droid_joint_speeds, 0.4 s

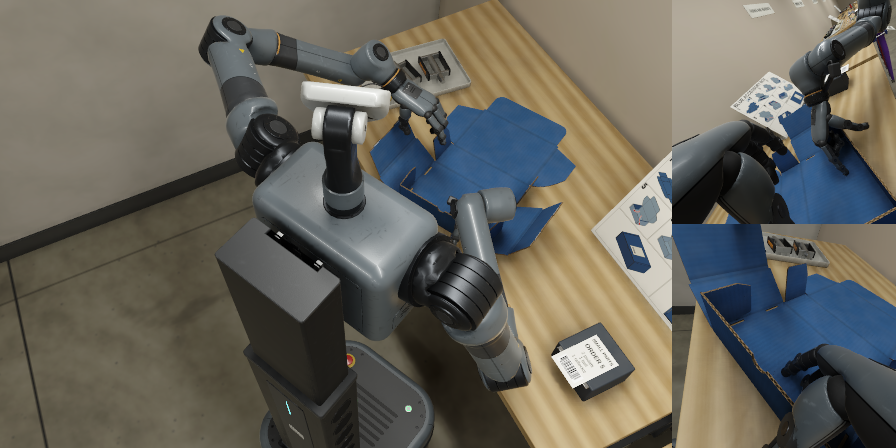R joints 6 23 -41 112 27 -74 28, 420 -23 828, -36 16 -92, 86 44 -26, 75, tips 17 -17 119, 29 103 124, 6 44 75, -13 40 67. L joints 65 80 -93 102 -21 36 83, 502 144 988, 4 -27 -96, -19 94 -28, 66, tips 17 1 122, 28 -99 124, 6 -64 115, -13 -48 102. Torso joints 726. Base. Camera -396 -409 2219, 39 38 -84, 64 -76 -5

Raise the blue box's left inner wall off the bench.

[0.00, 0.00, 0.00, 0.00, 0.00, 0.00, 0.00, 0.38, -0.003, -0.001, 0.000, 0.000, 0.000, 0.000, 0.000, 0.000, 0.000, 0.000, 0.000, 0.000, 0.00, 0.00, 0.00, 0.00, 0.00, 0.00, 0.00, 0.00, 0.000, 0.005, 0.000, 0.000, -0.002, -0.002, 0.000, -0.036, -0.002, -0.007, -0.072, 0.001, 0.000, 0.000, 0.000, 0.000]
